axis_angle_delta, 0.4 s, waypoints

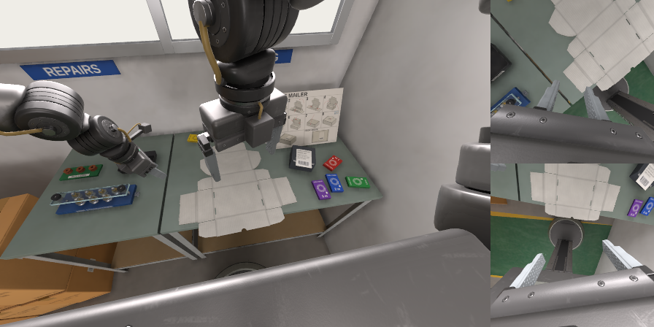R 314 -46 477, 0 0 -100, 37 -93 0, 110. L 492 222 262, 18 -22 -96, -80 -60 -1, 48. Base. Head -10 52. Camera 124 -13 713, 60 -11 -79, -18 -98 0

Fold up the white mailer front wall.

right position: 1.7 -1.6 -4.0; rotation: 0.11 0.00 -0.99 36.5; gripper: 8.5
left position: -1.1 -3.2 -4.8; rotation: -0.05 -0.43 -0.90 18.8; gripper: 3.2
base: 0.0 0.0 0.0
